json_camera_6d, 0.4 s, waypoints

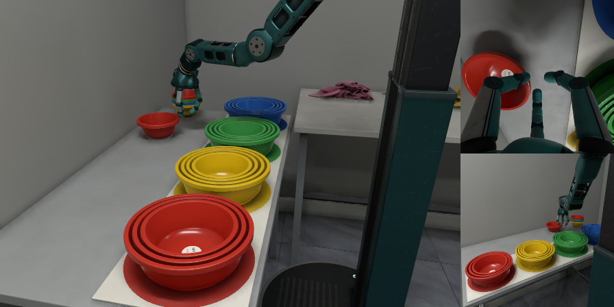R -166 -159 1360, -5 89 46, 66 37 -65, 29, tips 0 -23 152, 20 11 152, -20 11 152. Base. Camera 495, -1 -91 -40
{"arm": {"position": [-0.166, -0.159, 1.360], "rotation": [0.749, -0.274, 0.603, 0.661, 0.373, -0.651], "gripper": 0.029, "thumb": [0.000, -0.023, 0.152], "index": [0.020, 0.011, 0.152], "middle": [-0.020, 0.011, 0.152]}, "base": [0.000, 0.000, 0.000]}

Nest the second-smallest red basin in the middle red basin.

{"arm": {"position": [-0.177, -0.161, 1.343], "rotation": [0.726, -0.283, 0.627, 0.686, 0.367, -0.628], "gripper": 0.030, "thumb": [0.000, -0.023, 0.153], "index": [0.020, 0.012, 0.152], "middle": [-0.020, 0.012, 0.152]}, "base": [0.000, 0.000, 0.000]}
